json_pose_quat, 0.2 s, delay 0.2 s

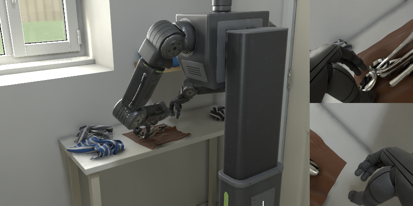R 542 -149 862, 7 0 -100, 100 1 7, 25, tips 13 20 104, 20 58 105, 5 58 105, -8 34 55, -18 33 50. L 505 75 819, 23 5 -97, -91 -35 -23, 36, tips 13 -15 105, 20 -64 105, 5 -64 105, -8 -34 56, -18 -33 50. Base. Camera -798 792 1420, 82 -50 -29, -53 -85 -3
{"right": {"position": [0.542, -0.149, 0.862], "rotation": [0.025, 0.704, 0.709, 0.025], "gripper": 0.025, "thumb": [0.013, 0.020, 0.104], "index": [0.020, 0.058, 0.105], "middle": [0.005, 0.058, 0.105], "ring": [-0.008, 0.034, 0.055], "little": [-0.018, 0.033, 0.050]}, "left": {"position": [0.505, 0.075, 0.819], "rotation": [0.084, -0.817, 0.565, -0.079], "gripper": 0.036, "thumb": [0.013, -0.015, 0.105], "index": [0.020, -0.064, 0.105], "middle": [0.005, -0.064, 0.105], "ring": [-0.008, -0.034, 0.056], "little": [-0.018, -0.033, 0.050]}, "base": [0.000, 0.000, 0.000]}

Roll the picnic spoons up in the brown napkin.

{"right": {"middle": [0.004, 0.058, 0.105], "ring": [-0.008, 0.034, 0.056]}, "left": {"position": [0.505, 0.075, 0.818], "rotation": [0.084, -0.817, 0.565, -0.080], "gripper": 0.029, "thumb": [0.013, -0.019, 0.104], "index": [0.020, -0.062, 0.105], "middle": [0.005, -0.062, 0.105], "ring": [-0.008, -0.034, 0.055], "little": [-0.017, -0.033, 0.050]}}
